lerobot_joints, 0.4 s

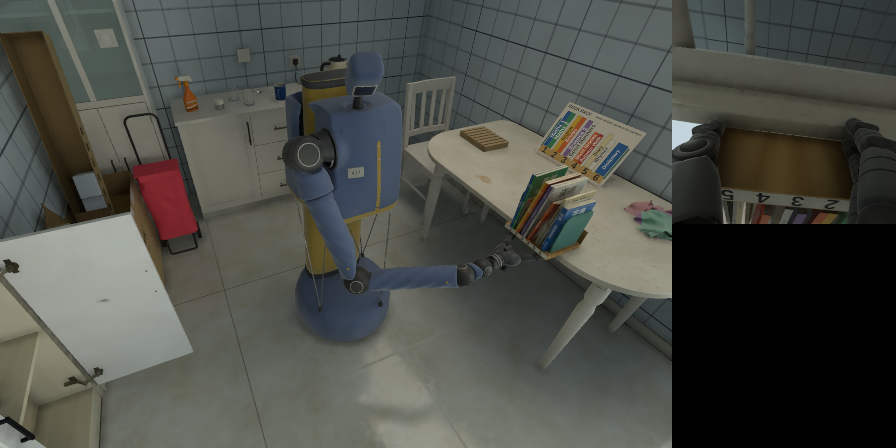R joints 27 -8 -59 83 -25 6 -71, 563 601 734, 3 98 17, -100 4 -7, 152, tips 0 -91 177, 15 91 178, -15 92 177. Torso joints 493. Base. Camera 1187 -648 1754, -68 34 -64, 44 90 1
{"j1.pos": 26.9, "j2.pos": -8.5, "j3.pos": -58.7, "j4.pos": 83.4, "j5.pos": -25.3, "j6.pos": 5.9, "j7.pos": -70.9, "grip.pos": 100, "thumb_x.pos": 0.0, "thumb_y.pos": -91.3, "thumb_z.pos": 177.3, "index_x.pos": 15.2, "index_y.pos": 90.5, "index_z.pos": 177.7, "middle_x.pos": -15.2, "middle_y.pos": 92.0, "middle_z.pos": 177.3, "t1.pos": 492.7, "forward.pos": 0.0, "left.pos": 0.0, "turn_left.pos": 0.0}

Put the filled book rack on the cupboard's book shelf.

{"j1.pos": 27.1, "j2.pos": -8.8, "j3.pos": -58.4, "j4.pos": 84.2, "j5.pos": -25.4, "j6.pos": 5.8, "j7.pos": -70.0, "grip.pos": 100, "thumb_x.pos": 0.0, "thumb_y.pos": -92.2, "thumb_z.pos": 176.9, "index_x.pos": 15.2, "index_y.pos": 90.5, "index_z.pos": 177.8, "middle_x.pos": -15.2, "middle_y.pos": 89.7, "middle_z.pos": 178.4, "t1.pos": 494.7, "forward.pos": 0.1, "left.pos": -0.1, "turn_left.pos": 0.0}
